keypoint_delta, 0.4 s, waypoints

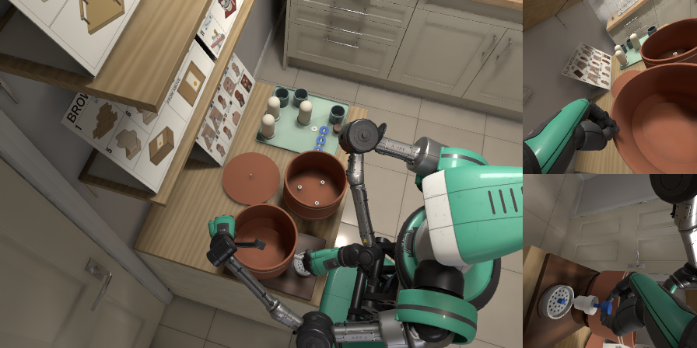R 145 1393 385, -38 75 55, -82 0 -57, 8, tips 15 30 124, 16 62 125, 7 45 63, -10 43 56, -22 42 51. L -102 1342 437, 0 100 1, 9 1 -100, 0, tips 16 -55 119, 25 -51 126, 6 -46 123, -10 -41 62, -22 -40 57. Base. Camera 1556, 0 90 43, 100 0 0

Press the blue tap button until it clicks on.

R498505500494501495508501505t502512497i502488497m500500501r500500500l500500500 L498506499502499498501499498t499507503i497506498m500498501l500500500 B500500500
